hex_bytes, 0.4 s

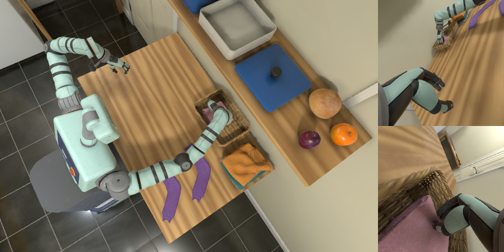R 226 1182 497, 24 95 22, -51 -6 86, 11, tips 14 30 102, 18 51 104, 4 55 104. L -272 1060 634, 0 100 0, -100 0 -4, 34, tips 12 -16 104, 18 -63 105, 3 -63 105. Base. Camera 1221, 7 95 31, 100 -8 0

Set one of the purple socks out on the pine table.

7FD7FB7EE800800800C8F7FC7B0813800833813800811810800800800800800800929800800800800800800800800800800800800
